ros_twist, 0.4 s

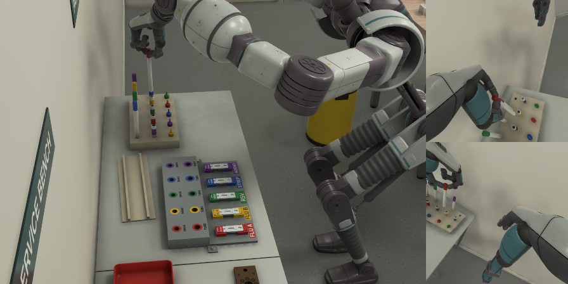R 658 -160 283, 0 0 -100, 100 0 0, 119, tips 21 -14 152, 30 130 154, 6 130 155. L 798 115 219, 4 -3 -100, -75 66 -5, 1, tips 24 -41 133, 27 -70 136, 9 -54 81. Camera 792 1739 1014, -10 -82 -57, -99 11 1

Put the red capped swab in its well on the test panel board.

right_twist: {linear: {x: 0.000, y: -0.001, z: 0.000}, angular: {x: 0.00, y: 0.00, z: 0.00}}
right_gripper: {position: 0.119}
right_thumb: {thumb_x: 0.000, thumb_y: 0.000, thumb_z: 0.000}
right_index: {index_x: 0.000, index_y: 0.000, index_z: 0.000}
right_middle: {middle_x: 0.000, middle_y: 0.000, middle_z: 0.000}
left_twist: {linear: {x: -0.020, y: 0.233, z: 0.000}, angular: {x: 0.00, y: 0.00, z: 0.00}}
left_gripper: {position: 0.000}
left_thumb: {thumb_x: 0.000, thumb_y: 0.000, thumb_z: 0.000}
left_index: {index_x: 0.000, index_y: 0.000, index_z: 0.000}
left_middle: {middle_x: 0.000, middle_y: 0.000, middle_z: 0.000}
